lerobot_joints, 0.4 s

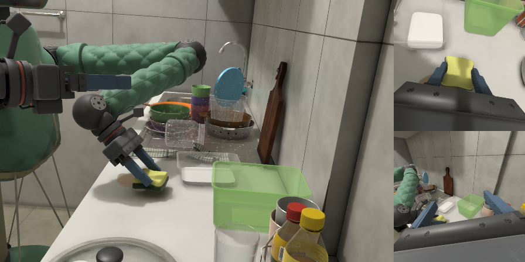R joints 15 42 49 131 -79 83 -22, 503 -527 305, 76 64 -7, 64 -74 22, 110. L joints 99 -4 -98 116 -130 96 112, 551 -308 45, 72 -12 -68, -16 -99 0, 58. Torso joints 462. Camera 663 -1113 423, -1 95 -31, 100 3 7
{"right_j1.pos": 15.2, "right_j2.pos": 41.8, "right_j3.pos": 49.3, "right_j4.pos": 130.6, "right_j5.pos": -78.8, "right_j6.pos": 82.7, "right_j7.pos": -22.1, "right_grip.pos": 100, "left_j1.pos": 98.5, "left_j2.pos": -4.0, "left_j3.pos": -97.8, "left_j4.pos": 116.2, "left_j5.pos": -130.1, "left_j6.pos": 96.4, "left_j7.pos": 112.1, "left_grip.pos": 53, "t1.pos": 462.0}

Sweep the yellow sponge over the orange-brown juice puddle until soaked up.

{"right_j1.pos": 15.2, "right_j2.pos": 41.8, "right_j3.pos": 49.4, "right_j4.pos": 130.6, "right_j5.pos": -78.8, "right_j6.pos": 82.7, "right_j7.pos": -22.0, "right_grip.pos": 100, "left_j1.pos": 97.4, "left_j2.pos": -4.1, "left_j3.pos": -99.0, "left_j4.pos": 118.9, "left_j5.pos": -131.2, "left_j6.pos": 98.0, "left_j7.pos": 114.7, "left_grip.pos": 52, "t1.pos": 462.0}
